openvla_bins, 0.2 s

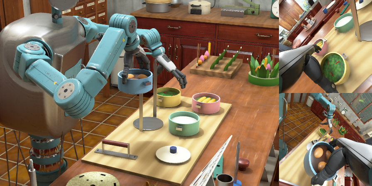R -18 -54 1453, -3 95 31, 50 -25 83, 96, tips 16 -16 120, 21 115 117, 3 114 121. L 119 -37 1877, -6 92 40, -86 -25 45, 96, tips 15 36 106, 21 -130 107, 4 -130 108. Base. Camera 749, 0 -93 -36

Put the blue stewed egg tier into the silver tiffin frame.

130 107 127 128 154 138 255 128 128 128 128 128 128 128 128 128 128 128 128 128 128 128 255 128 128 128 128 128 128 128 128 128 128 128 128
